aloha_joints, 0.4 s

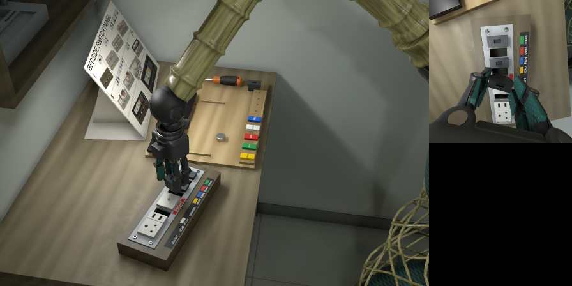R joints 136 16 6 96 -23 -42 -13, 789 -309 899, 0 0 -100, -41 91 0, 46. Torso joints 584. Base. Camera 1052 649 1868, -28 -70 -65, -93 36 0
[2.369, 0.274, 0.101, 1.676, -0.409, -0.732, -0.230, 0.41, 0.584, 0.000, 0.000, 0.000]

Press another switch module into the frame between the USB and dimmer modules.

[2.292, 0.281, 0.226, 1.562, -0.495, -0.812, -0.470, 0.33, 0.584, 0.000, 0.000, 0.000]
